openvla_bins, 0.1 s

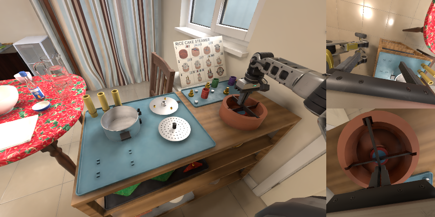R 394 -34 655, 0 76 65, -97 16 -19, 5. L -332 93 208, 0 76 64, -33 -61 72, 110. Base. Head -22 40. Camera 478, 0 -76 -65

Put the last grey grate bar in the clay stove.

128 130 129 128 128 128 0 128 128 128 128 128 128 255 128 128 128 128 128
